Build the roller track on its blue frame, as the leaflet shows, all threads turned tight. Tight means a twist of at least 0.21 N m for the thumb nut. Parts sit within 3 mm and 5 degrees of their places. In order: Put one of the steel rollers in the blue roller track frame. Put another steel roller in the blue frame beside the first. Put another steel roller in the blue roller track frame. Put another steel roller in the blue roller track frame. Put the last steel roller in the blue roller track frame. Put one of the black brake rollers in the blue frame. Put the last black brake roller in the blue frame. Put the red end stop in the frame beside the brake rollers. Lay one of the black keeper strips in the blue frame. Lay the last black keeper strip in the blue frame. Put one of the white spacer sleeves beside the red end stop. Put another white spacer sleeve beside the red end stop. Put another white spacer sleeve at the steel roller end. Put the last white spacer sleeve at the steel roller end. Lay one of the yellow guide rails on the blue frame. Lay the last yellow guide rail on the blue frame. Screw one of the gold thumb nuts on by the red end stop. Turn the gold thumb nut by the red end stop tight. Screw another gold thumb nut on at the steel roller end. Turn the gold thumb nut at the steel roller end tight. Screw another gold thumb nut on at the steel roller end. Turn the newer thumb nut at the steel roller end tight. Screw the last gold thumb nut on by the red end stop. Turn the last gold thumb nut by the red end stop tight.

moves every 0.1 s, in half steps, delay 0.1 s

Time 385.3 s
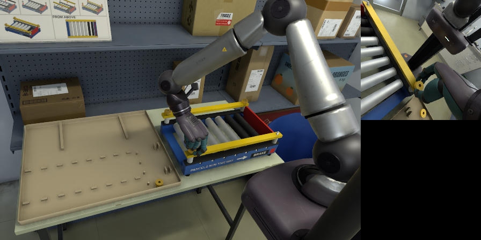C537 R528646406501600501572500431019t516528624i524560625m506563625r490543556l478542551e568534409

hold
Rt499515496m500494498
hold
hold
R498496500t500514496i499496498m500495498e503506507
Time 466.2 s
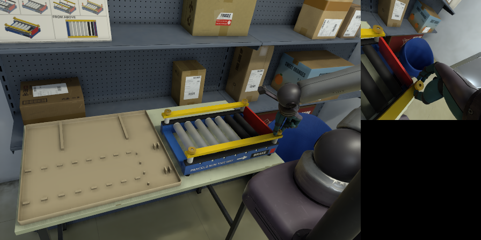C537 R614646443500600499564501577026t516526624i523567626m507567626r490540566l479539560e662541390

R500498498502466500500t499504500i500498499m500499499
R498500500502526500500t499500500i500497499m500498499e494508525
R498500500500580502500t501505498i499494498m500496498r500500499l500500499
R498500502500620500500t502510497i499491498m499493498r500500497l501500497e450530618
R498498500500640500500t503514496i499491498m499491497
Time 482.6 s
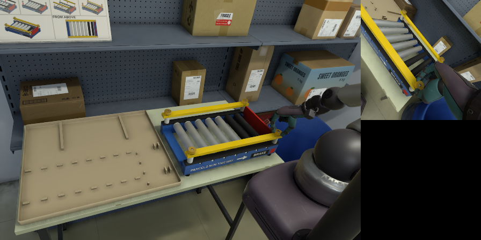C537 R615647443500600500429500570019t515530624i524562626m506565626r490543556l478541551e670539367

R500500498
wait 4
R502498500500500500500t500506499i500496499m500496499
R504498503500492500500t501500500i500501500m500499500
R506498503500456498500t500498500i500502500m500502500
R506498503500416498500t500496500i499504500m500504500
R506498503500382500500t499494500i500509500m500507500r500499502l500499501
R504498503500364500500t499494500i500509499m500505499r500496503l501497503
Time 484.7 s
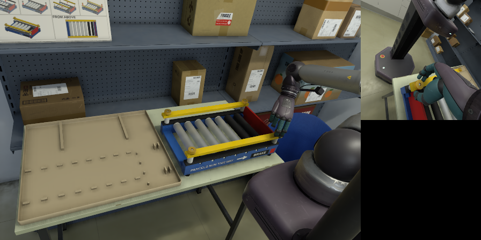C537 R615647444499600501473500404034t515522624i524572626m506572625r490540566l478539559e668570403

R494496499500352498500e410406547
R496496497500352498500
R499496496498352498500
R499496496498352498500
R499496496498352498500e490460484
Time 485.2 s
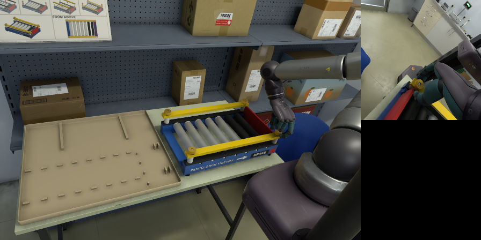C537 R615647444499600501565501424034t515522624i524572626m506572625r490540566l478539559e654556412

R497498495500352498500
R497498495500352500500
R499498496500352500500e534458436
R499498496500352500500
R499498496500354498500e555464403
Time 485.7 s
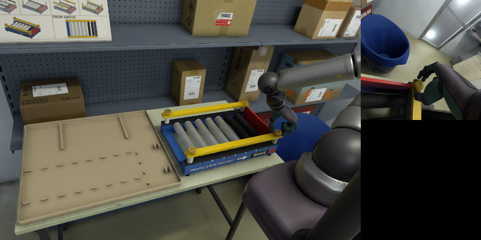C537 R614647444499600500599501512034t515522624i524572626m506572625r490540566l478539559e654548406

R499498494502372498500
R499496494502396498500t500504501i500494500m500496501
R499498494502430500500
R500498498500460500500t500504500i500494500m500495500
Rt500506500i500494500m500494500e513502482
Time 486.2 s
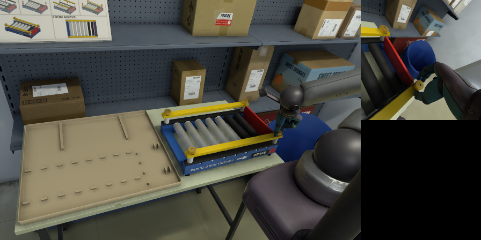C537 R614647443500600500564500577030t515524624i524569626m506570625r490540566l478539559e663541389

R500500500500496500500t500506500i500494500m500494500
Rt500505500i500499500m501500500
R498500498500504500500t501507498i499495498m500496498
Rt502521493i498489496m500489495r500500498l501501498
Rt504532486i497481493m499482492r500500497
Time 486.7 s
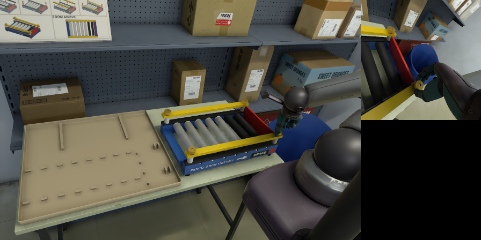C537 R615647443500600500554500584021t515529625i524564626m506566626r490540566l478539559e664541387

Rt504535483i497480492m499481491l501501497
R500498498t504535483i497480492m499480491r500500497
Rr500500497l500500498
Rl500500498
Ri495481493r500500497l500500498
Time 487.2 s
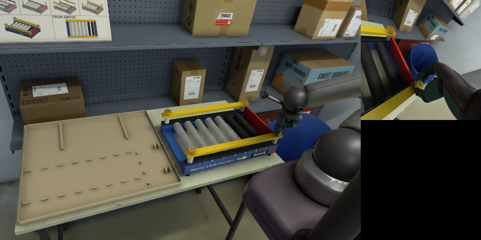C537 R614647443500600500555500583017t516532624i525562625m506565625r490540562l479540556e664542388

hold
Rr500501497l500501498
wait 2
R501498496500526500500r500501498l500501498
R500498498500570500500e468514564
R500498498500612500500
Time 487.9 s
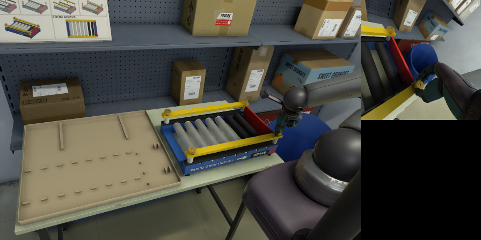C537 R614647443500600500557500582017t516531624i524562626m507565625r490541557l478541552e664542388

R500498498500640500500r499501499e443538607
R500498498500652500500
R498498498498656500500e457550584
R498498498498656500500
R498498498498656500500e482550550
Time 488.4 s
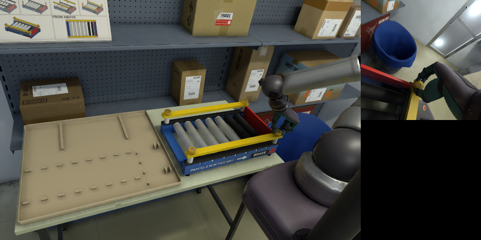C537 R615647444499600501599501511017t515531624i524562625m506564625r490542556l478542551e655548406

R498498498498656500500e483526532
R498498498498656500500
R498498498498648500500
R498498500500634500500
R498498500500618500500
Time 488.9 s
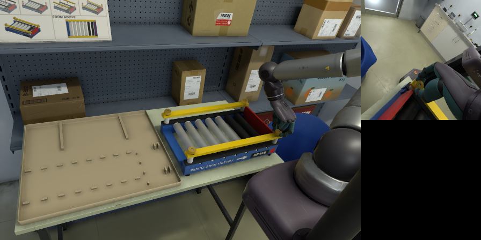C537 R615647444500600500561500421017t515531624i524562626m507564625r490542556l478542551e652554412

R498498500500608500500
R498498500500598502500e541516470
R498498500502588502500
R498498500502578502500
R496498499502572502500t510534484i497483493m498478489r500501500
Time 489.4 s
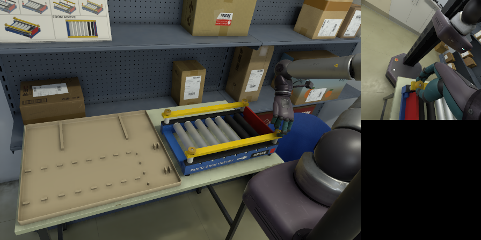C537 R616647444501600499499499400017t512532624i524561625m507566626r490542556l478542551e658556408

R494498499502570500500
R494498501502570500500t514534484m498476488
R496496499502562500500
R496496499502548500500t516533484
R498496500504536501500t518534484m494475488e522502473
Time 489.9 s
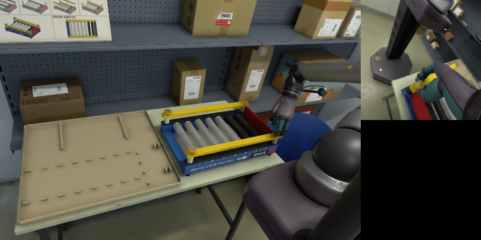C537 R616647444501600499453499412015t507533623i527559625m510566626r490543556l478542551e664556402

R496496501504528501500
R496496501504526501500t521534484m493474488e524512475
R496496501502524500500
R496496501502530500500t522534483i494484493m496475488e524514473
R496498499502542500500i493483492m501480490e537524459
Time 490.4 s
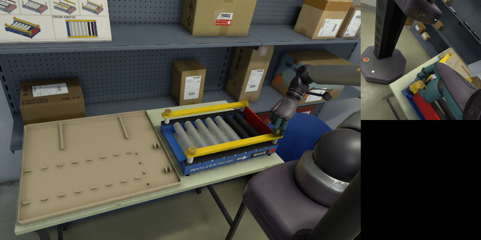C537 R616647443500600499433499426014t508533623i527559625m504565625r490543556l478542551e667557397

R498498500504548501500e544530450
R498498500504544501500t519535482i493481491m503481491e539530453
R496498499502536500500
R498500500500500500500t510532484m502479490e500500500
Rt491512495i498484494m500481492
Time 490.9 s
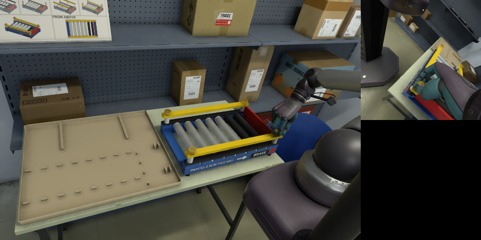C537 R616647442500600498417499445000t529552616i522558624m505563625r490543556l478542551e674562390

Rt490504499i500483494
Rt490504499
R509498505t491506497i499481493m500484492
Rt490507497
Rm501484492
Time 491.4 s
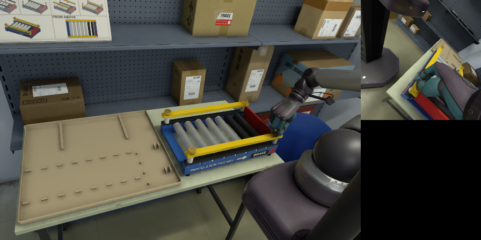C537 R614647442500600497419498442000t530558613i521557625m504558624r490543556l478542551e673561392

Rt491508497m502484492
Rt493502499i500484494m502487493r500501498l500501499
R511500510507498497500t491496501i501489496m501490495r499500500l501500500
R510500512509498497500t492479507i501500500m501501499r500500503l500500503
R508500511510496498500t490467508i502512501m502511500r500497506l502496506
R509500509509494497500t491467508i502514501m502512500r501497510l501498505
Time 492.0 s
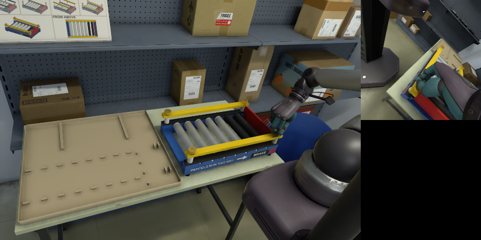C537 R615647442500600498419499441000t529555614i521559626m504559625r489543556l478542551e673561392

R505502509506468499500t489466508i502513500m502511500l500499503
R503506507502438498500t487468507i501506500m501505500l500500502
R501510504502418498500t487470506i501501500m500501500
R501512506500416498500t489481506i500494500m500496500l501499503
R498504502500434498500t499502502i500492500m500495500
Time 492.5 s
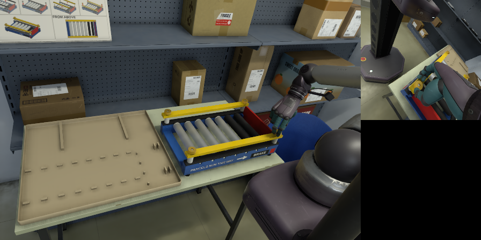C537 R616646444501600501434501425037t515521623i523573626m507572625r490540566l479539557e670561396

R498498498500458498500t503509501i500491499m500495500l500500502
Rt504509500i500497499m500501500
R500498498500492500500t502507500
Rt501506500
R500498498500502500500t501505500
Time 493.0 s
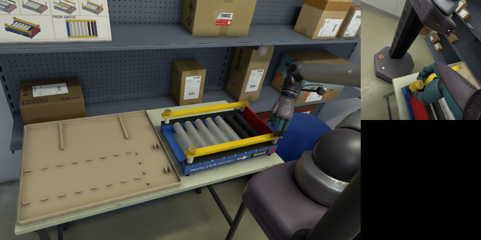C537 R616647444501600501459502409029t514524625i524567626m507570625r490540566l479539560e666562402

Rt500505500
Rt500505500
Rt500505500
Rt500505500
Rt501508498i500495499m499495499r500500499l500500499
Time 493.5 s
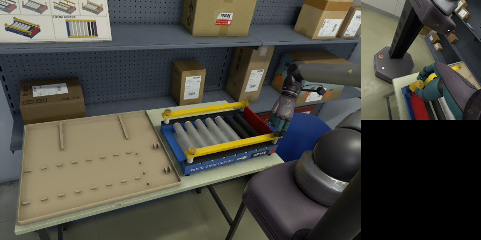C537 R616647444501600501458501409023t515531625i524567626m507571625r490540566l479539560e666562402

Rt502516494i499490497m499491497r500500497l501500497
Rt502517493
Rt502519493i498489497m500491497r500500497
Rt502523491i498488497m500490497r500500497l501500497
R496498497t502524490i498487496m500489496
Rt503525490i498486496r500500497
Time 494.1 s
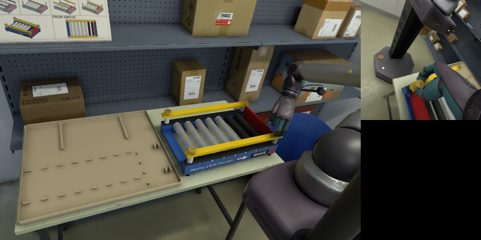C537 R616647444501600501458501409018t515533624i524565625m506568625r491540562l479539556e666562402

Rr500500497l500500498
Rt503528488i498485495m499487495l500500498
Rt503532485i498483494m499486494r499501497
Rt504535483i497481493m499484494l500501499
Rl500501499
R497498495500506500500r500501499
R495496495502520500500l500501499
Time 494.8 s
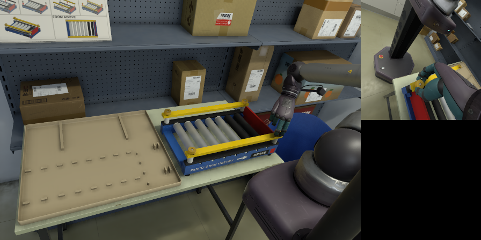C537 R616647444501600501458501409017t515534624i524564625m506567625r490540557l479540552e666562402

R495496495502536500500
R495496495502546502500r500501499l500501499
R494496497500550502500e523498465
R494496497500552502500
R494496499500552502500t508536482i497484494r499502499
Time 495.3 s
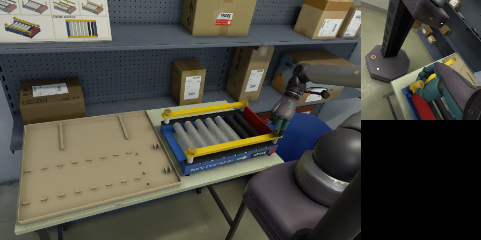C537 R616647444501600501441502419017t512533624i524563625m506568625r490542556l478541551e669561398

R494496497502554502500
R492496497502554502500t511535483m500483493
R492496499502554500500e523496455
R492496501502550500500t515535483e525506457
R492496501502540502500t517535482e524512463
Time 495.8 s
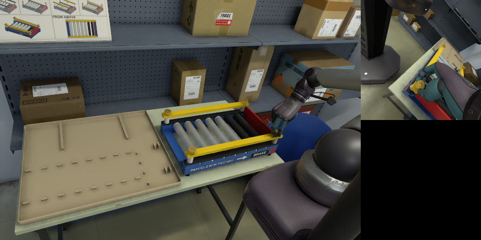C537 R616647443501600501420501441015t507534623i525561625m506568625r490543556l478541551e673560390

R491496503502532502500e519510470
R498500500500498500500t521535482e497500504
hold
Rt523535482m499482492
hold
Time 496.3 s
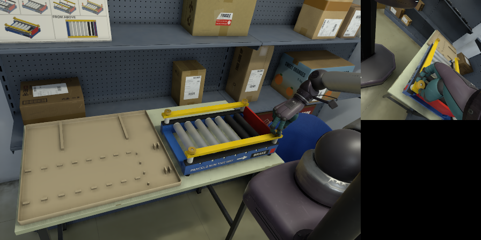C537 R616647443501600501411501453014t505535623i525560624m506568625r490543556l478541551e675561387

Rt523536481i496486494
R498498498500500500500
Rt524536481
hold
R498500498
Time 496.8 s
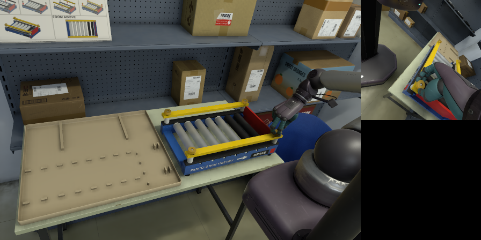C537 R616647443501600500413501451015t506535623i525560624m506568625r490543556l478541551e675561388

R498498498500500500500
hold
Ri495484494m499481492
hold
hold
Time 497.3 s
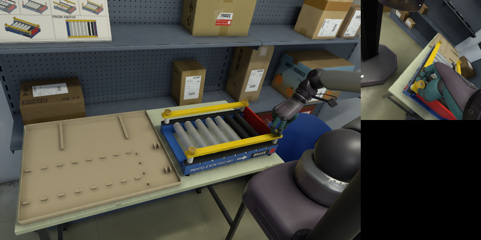C537 R617647443501600500414501449015t507534623i524561625m505569625r490543556l478541551e675561388

Rt513520494i498491497m501490497
R495498503502504498500t491496501i501501500m501500500
R501498506502502498500t486479507i502505501m501505501
R501500506502500498500t486477506i502506500m500507500
R503500509502498498500t485468505i501508500m500509500r500499502l500499501
